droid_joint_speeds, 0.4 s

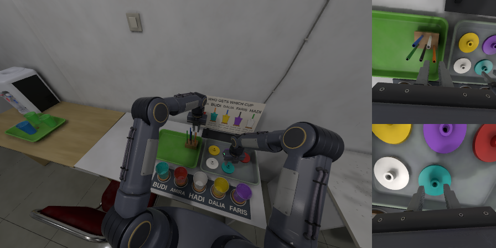R joints -9 53 -4 93 -27 40 14, 502 -137 62, -1 0 -100, 25 -97 0, 38. L joints -14 52 -1 64 -20 69 21, 595 107 207, 0 0 -100, 0 -100 0, 18. Torso joints 527. Base. Camera 53 22 789, 69 19 -70, 27 -96 0

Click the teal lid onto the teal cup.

[0.04, 0.14, -0.04, -0.03, -0.03, -0.13, 0.01, 0.66, 0.03, 0.08, -0.02, 0.06, -0.01, -0.15, 0.02, 0.84, 0.000, 0.000, 0.000, 0.000]
